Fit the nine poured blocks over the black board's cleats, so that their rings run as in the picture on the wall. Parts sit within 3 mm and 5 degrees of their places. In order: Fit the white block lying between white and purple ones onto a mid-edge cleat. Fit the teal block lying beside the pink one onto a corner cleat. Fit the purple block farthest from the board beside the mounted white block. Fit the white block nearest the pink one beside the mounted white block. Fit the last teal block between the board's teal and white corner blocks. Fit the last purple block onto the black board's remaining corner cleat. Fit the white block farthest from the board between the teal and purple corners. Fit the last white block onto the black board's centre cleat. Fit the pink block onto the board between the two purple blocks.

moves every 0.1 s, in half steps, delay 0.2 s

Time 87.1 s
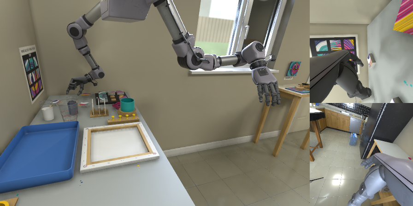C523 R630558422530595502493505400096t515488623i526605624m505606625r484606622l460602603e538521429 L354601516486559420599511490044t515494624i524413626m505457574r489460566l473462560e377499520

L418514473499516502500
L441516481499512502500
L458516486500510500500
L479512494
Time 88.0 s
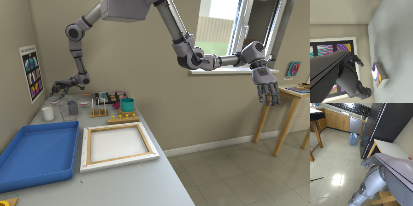C523 R630558422530595502493505400096t515488623i526605624m505606625r484606622l460602603e538521429 L334605510475557422597510476044t515494624i524413626m505457574r489460566l473462560e379502513

L503542497
L501536498
L500528500
L502520501
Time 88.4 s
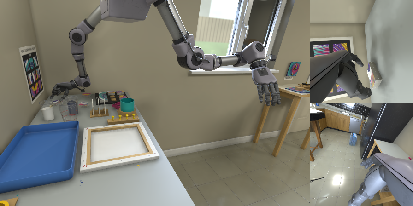C523 R630558422530595502493505400096t515488623i526605624m505606625r484606622l460602603e538521429 L334612509474557422597511477044t515494624i524413626m505457574r489460566l473462560e386510513

hold
hold
hold
L500502500t500499500i500502500
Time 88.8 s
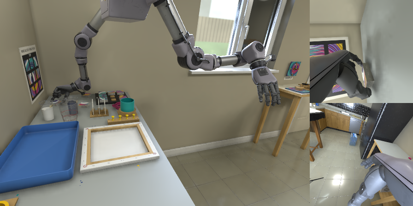C523 R630558422530595502493505400096t515488623i526605624m505606625r484606622l460602603e538521429 L334615509474557422596511476044t515494624i524413626m505457574r489460566l473462560e389513513

Lt500496500i499505500
L500504500t500492500i499509500
Lt500490500i499505500
L500502500t500497500i499505500
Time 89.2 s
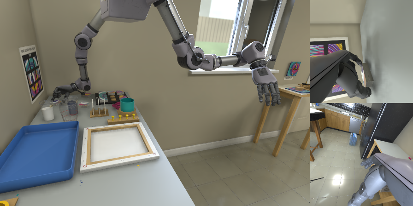C523 R630558422530595502493505400096t515488623i526605624m505606625r484606622l460602603e538521429 L334615509474558422597511476036t515489624i524419626m505457574r489460566l473462560e390514513

Lt501501500
L500498500t501496500i499509499m500500498r500500498l500500499
L500492500t501489499i499513498m500500497r500500497l500500497
L500486500t501486499i499513498m500500497
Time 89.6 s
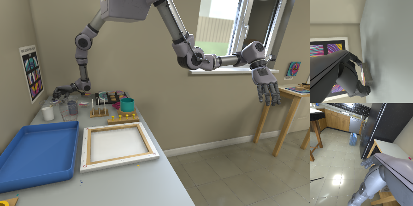C523 R630558422530595502493505400096t515488623i526605624m505606625r484606622l460602603e538521429 L334615509474558422596511476035t515489624i523421626m505457574r489460566l473462559e390514513

L504480501t501483498i499514498m500500497r500500497
L519474505500504500500m500500497r500500497l500500498
L536468512500510500500m500500497l500500498
L564466518497518501500m500500497r500500497l500500498
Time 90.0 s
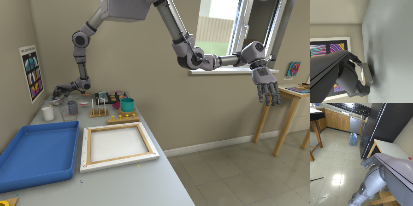C523 R630558422530595502493505400096t515488623i526605624m505606625r484606622l460602603e538521429 L335611510473558423596512475033t514487624i523422626m505457570r489460562l473462556e385509512

L589466524497526501500i499515497m500500497l500500498
L607474528498530499500t503485498m500500497r500499497l500499498
L611480530498532499500
L611488530498532499500m500499498r500499498l500499498
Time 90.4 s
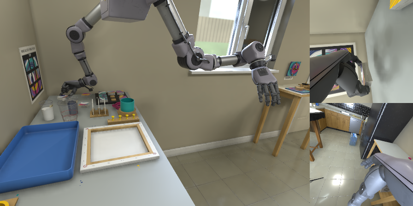C523 R630558422530595502493505400096t515488623i526605624m505606625r484606622l460602603e538521429 L354604515459557429590511457033t514487624i523422625m505457565r488460558l473462553e381504507

L613492529500532500500
L611494530500530500500
L611496530500528500500i499515498m500499499r500498499l500499499
L611498530500528500500
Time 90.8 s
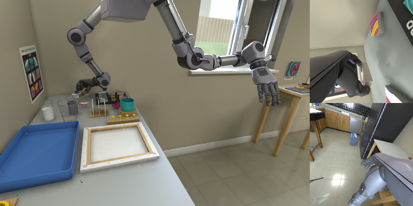C523 R630558422530595502493504400096t515488623i526605624m505606625r484606622l460602603e538521429 L376602522444557440578511439033t514487624i523422625m505456564r488459556l472461552e387510501

L611500528500528500500
L611502530500528500500
L611504530500528500500
L611506530500530500500
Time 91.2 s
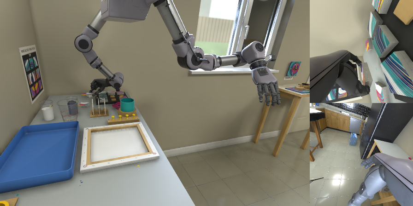C523 R630558422530595502493505400096t515488623i526605624m505606625r484606622l460602603e538521429 L398602528434557452565511424034t514487624i523422626m505455563r488457556l472460551e399519495

L608508527500530500500
L599510526500528500500
L582512521500524500500
L562516517500518500500
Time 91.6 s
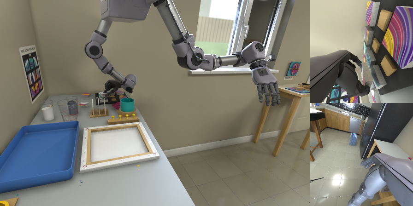C523 R630557422530595502493505400096t515488623i526605624m505606625r484606622l460602603e538521429 L417603533426557464550511414034t514487624i523422626m505455563r488457556l472460551e414526492

L542518512500512500500
L523512507
hold
hold
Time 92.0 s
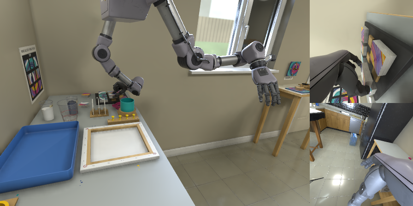C523 R630558422530595502493505400096t515488623i526605624m505606625r484606622l460602603e538521429 L427606536423557472541511410034t514487624i523422626m505455563r488457556l472460551e422529493

hold
hold
hold
L498510499501502498500
L498520499
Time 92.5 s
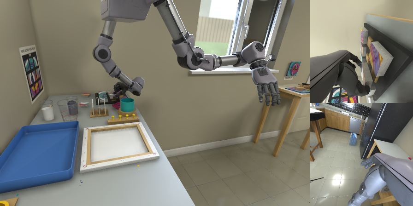C523 R630558422530595502493505400096t515488623i526605624m505606625r484606622l460602603e538521429 L427606536423557472541511410034t514487624i523422626m505455563r488457556l472460551e422529493

L498524499
L500520500
L502516501
L502512501
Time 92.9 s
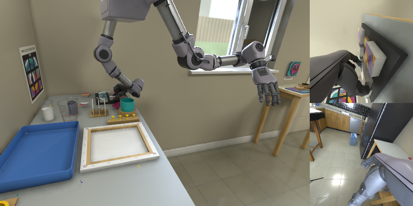C523 R630558422530595502493505400096t515488623i526605624m505606625r484606622l460602603e538521429 L426611536423557473541511409034t514487624i523422626m505455563r488457556l472460551e424530494

hold
hold
hold
L500502500t501493500i499508499
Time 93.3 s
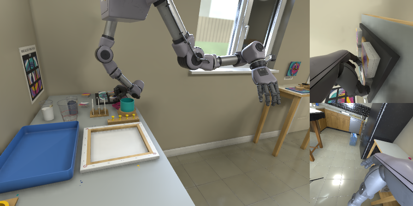C523 R630558422530595502493505400096t515488623i526605624m505606625r484606622l460602603e538521429 L427612536423558473541511409034t514487624i523422626m505455563r488457556l472460551e425530494

L500504500t500501500i500501500
L500502500i500499500
L498500499
L498494499t501500500i500499500
L498490499t500501500i500499500
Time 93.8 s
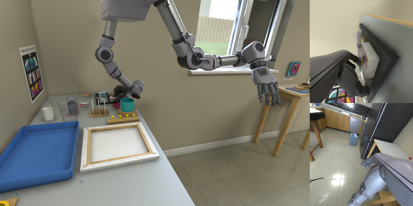C523 R630558422530595502493505400096t515488623i526605624m505606625r484606622l460602603e538521429 L427612536423558473541511409036t514489624i523421626m505455563r488457556l472460551e425530494

L498480499500498500500t500505500i500495500m500500501
L493472497500494500500t501506500i501493500m500501505r500502505l500501504
L484466492500486500500t501504500m500502507r500503506l501502505
L475466488500478500500m500501508r500502508l501502506
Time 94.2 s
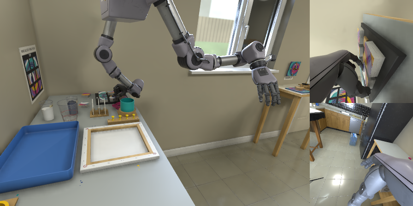C523 R630558422530595502493505400096t515488623i526605624m505606625r484606622l460602603e538521429 L426609536424558471542511410042t514493624i524416626m505455565r488458557l472460552e422529493

L462468481501470496500m500500506l500501504
L453474478503464493500r500500504l500500503
L445486475502462490500t500499500m500500502l500500502
L447494477501462487500
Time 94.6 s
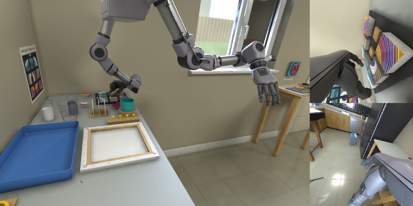C523 R630558422530595502493505400096t515488623i526605624m505606625r484606622l460602603e538521429 L418602531435561455562510422045t515495624i524413626m505456573r489460565l473462559e414526493

L448500478501462487500
L449502476500462489500
L453502478501460492500
L456500476500460496500
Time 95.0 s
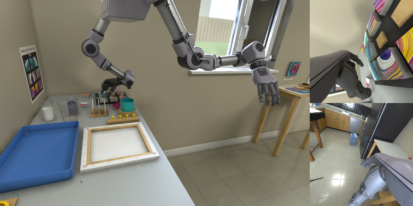C523 R630558422530595502493505400096t515488623i526605624m505606625r484606622l460602603e538521429 L409602526452566442579505439044t515494624i524413626m505457574r489460566l473462559e402521498

L457496477496460499500
L458494475495460502500
L459494478494460504500
L462494477493462506500
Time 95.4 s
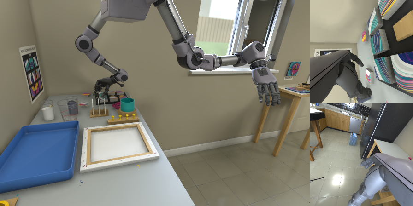C523 R630558422530595502493505400096t515488623i526605624m505606625r484606622l460602603e538521429 L400602521471566430593503464044t515494624i524413626m505457574r489460566l473462559e392515506

L463496479493460508500
L463498479495460507500
L463502479495460507500
L461504479498460506500
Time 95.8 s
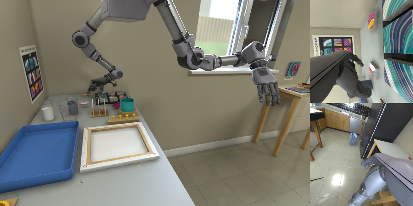C523 R630558422530595502493505400096t515488623i526605624m505606625r484606622l460602603e538521429 L393601515491562422600508494044t515494624i524413626m505457574r489460566l473462559e385509515

L462506477499460504500
L461506479499460502500
L465510480500464500500
L468512483502468501500
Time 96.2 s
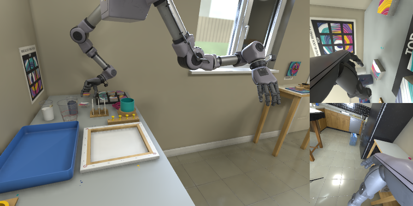C523 R630558422530595502493505400096t515488623i526605624m505606625r484606622l460602603e538521429 L386602511509561421598510519044t515494624i524413626m505457574r489460566l473462559e380503522

L473514485502476501500
L481514488502482501500
L491510495
L496504499500496500500
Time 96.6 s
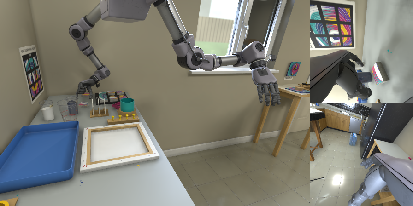C523 R630558422530595502493505400096t515488623i526605624m505606625r484606622l460602603e538521429 L381605508524562425592510538044t515494624i524413626m505457574r489460566l473462559e379501525

hold
hold
L503516499
L504532495
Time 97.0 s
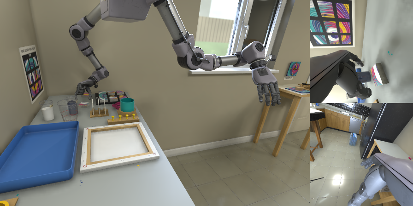C523 R630558422530595502493505400096t515488623i526605624m505606625r484606622l460602603e538521429 L381605508524562425592510538044t515494624i524413626m505457574r489460566l473462559e379501525

L505540493
L501536498
L500530500500500500500
L500520500
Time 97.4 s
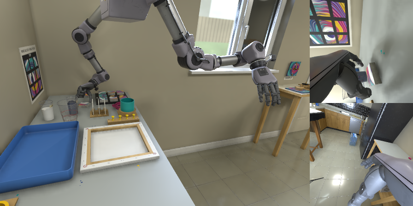C523 R630558422530595502493505400096t515488623i526605624m505606625r484606622l460602603e538521429 L382612507524561425592510538044t515494624i524413626m505457574r489460566l473462559e384508523

L500510500
hold
hold
hold
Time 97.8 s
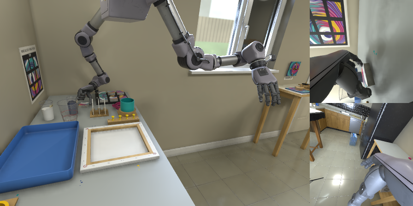C523 R630558422530595502493505400096t515488623i526605624m505606625r484606622l460602603e538521429 L382615507524561425592510538044t515494624i524413626m505457574r489460566l473462559e387510522

Lt500497500i500503500
L500502500t500494500i499506500
L500504500t500491500i499509500
Lt500498500i500502500
L500502500t501494500i500506499m500500499r500500499l500500499
L500502500t501489500i499511499m500500497r500500497l500500497
